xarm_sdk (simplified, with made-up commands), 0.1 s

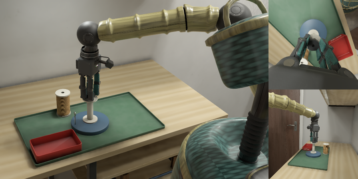R 682 230 150, 0 0 -100, -78 62 0, 33. Camera -429 436 805, 82 -28 -49, -29 -95 6
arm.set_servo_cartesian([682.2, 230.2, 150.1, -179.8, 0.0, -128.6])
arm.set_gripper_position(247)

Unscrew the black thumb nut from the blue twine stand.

arm.set_servo_cartesian([682.4, 230.1, 149.8, -179.8, 0.0, -102.8])
arm.set_gripper_position(169)
